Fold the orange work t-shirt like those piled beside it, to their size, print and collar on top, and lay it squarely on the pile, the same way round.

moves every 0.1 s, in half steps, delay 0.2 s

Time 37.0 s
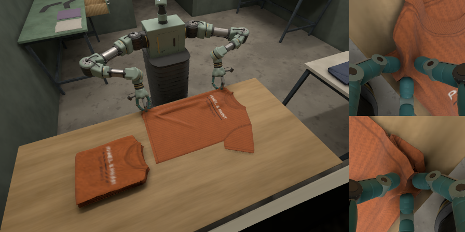C553 R446717429518587454468550581027t500478646i519510645m481511646e367654461 L578717481518587454532450419029t500524646i519489646m481489645e617659558

Lt500499500
Rt500501500
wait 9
R499498504 L499500504
R500494506 L500496506500498500500
R499486511 L499486511
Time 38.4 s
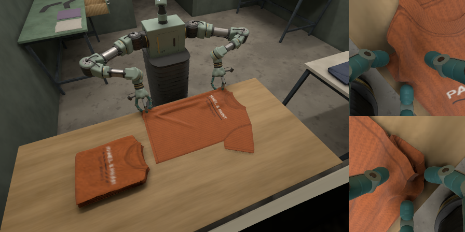C553 R446717429518587454468550581048t500468647i528516647m472516647e367654461 L578717481518587454532450419048t500532646i528484646m472484647e617659558

R497476513 L497476513502498501500
R497466513504500501500 L495466514505500503500
R496456509509500504500 L495456512509500504500
R497450505516500506500 L497450505516500506500
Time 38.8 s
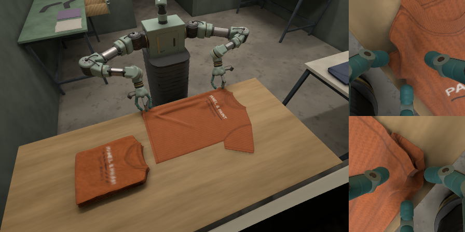C553 R446715431518587454468550581048t500468647i528516647m472516647e366653461 L578715483518587454533451419048t500532646i528484646m472484647e617659558

R500444498520500507500e516454492 L501444498520500507500
R504444491523500509500e521452486 L504444491523500509500e497456470
R505444488523500511500 L505446486523500509500
R508448484523500511500 L506448482523500509500
